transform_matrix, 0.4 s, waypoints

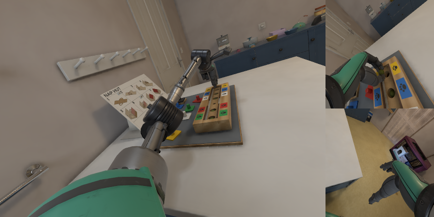R 476 -44 258, 0 0 -100, 100 0 0, 96, tips 15 -12 123, 21 106 124, 4 106 125, -13 107 122, -28 104 102. L 662 708 79, 11 15 -98, -63 -76 -19, 13, tips 15 -31 124, 24 -59 125, 6 -59 125, -10 -41 57, -22 -41 51. Base. Head 72 11. Camera 218 88 291, 20 93 -30, 87 -31 -38
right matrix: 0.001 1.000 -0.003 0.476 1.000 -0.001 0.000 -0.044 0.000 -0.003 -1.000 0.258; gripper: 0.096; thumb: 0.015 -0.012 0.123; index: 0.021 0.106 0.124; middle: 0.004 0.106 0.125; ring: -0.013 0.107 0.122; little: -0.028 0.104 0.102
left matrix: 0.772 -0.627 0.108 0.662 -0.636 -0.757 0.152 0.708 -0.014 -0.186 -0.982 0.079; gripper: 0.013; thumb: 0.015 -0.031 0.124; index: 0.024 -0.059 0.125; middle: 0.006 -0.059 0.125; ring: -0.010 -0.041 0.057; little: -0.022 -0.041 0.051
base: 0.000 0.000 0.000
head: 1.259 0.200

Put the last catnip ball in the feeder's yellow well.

right matrix: 0.001 1.000 -0.003 0.475 1.000 -0.001 0.000 -0.043 0.000 -0.003 -1.000 0.259
left matrix: 0.772 -0.626 0.113 0.665 -0.635 -0.756 0.155 0.708 -0.012 -0.191 -0.982 0.076; gripper: 0.000; thumb: 0.015 -0.038 0.122; index: 0.023 -0.055 0.124; middle: 0.006 -0.055 0.123; ring: -0.011 -0.044 0.056; little: -0.021 -0.041 0.051
